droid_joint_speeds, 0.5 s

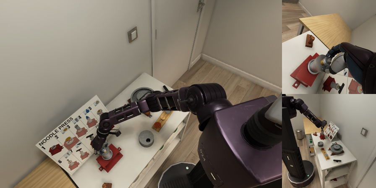R joints 17 38 -18 72 66 -53 -45, 491 -293 188, -1 -2 -100, 80 60 -2, 29, tips 12 18 104, 20 60 105, 5 60 105, -8 34 55, -18 32 50. Torso joints 928. Base. Camera 315 74 1097, -11 -59 -80, -96 27 -7

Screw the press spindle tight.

[0.23, -0.04, -0.08, -0.36, 0.28, -0.31, -0.73, 0.77, 0.000, 0.001, 0.000, 0.000, -0.011, 0.000, 0.000, -0.011, 0.000, 0.000, 0.000, 0.000, 0.000, 0.000, 0.000, 0.000, 0.000, 0.000, 0.000]
